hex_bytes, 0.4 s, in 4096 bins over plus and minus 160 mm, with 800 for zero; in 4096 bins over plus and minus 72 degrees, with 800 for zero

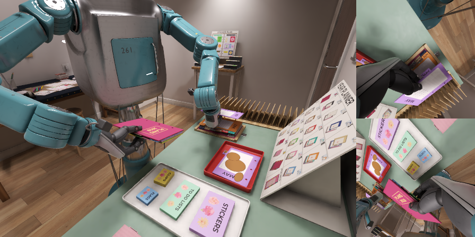R -120 257 447, 54 0 84, 0 100 0, 12, tips 15 40 124, 21 67 125, 4 67 125. L 169 331 715, 53 17 83, 9 -99 14, 0, tips 15 -41 124, 20 -53 125, 4 -54 125. Base. Camera 427, -1 44 90, 100 2 0

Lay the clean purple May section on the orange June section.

800800800800800800FFF80080080080080080080080080080A6D485486E807804FFD800800800800800800800800800800800800
